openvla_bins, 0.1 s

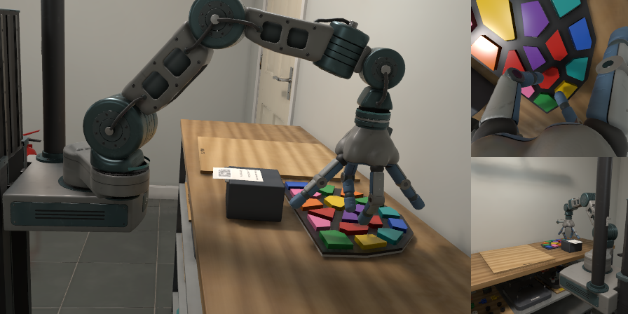R 227 98 872, -8 96 26, 18 27 -95, 37, tips 0 -28 158, 122 0 140, 0 28 158, -121 0 141. Base. Camera 359, 9 -96 -26

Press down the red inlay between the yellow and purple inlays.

128 128 128 128 128 128 59 128 128 128 128 128 127 128 128 128 128 128 128 128 128 128
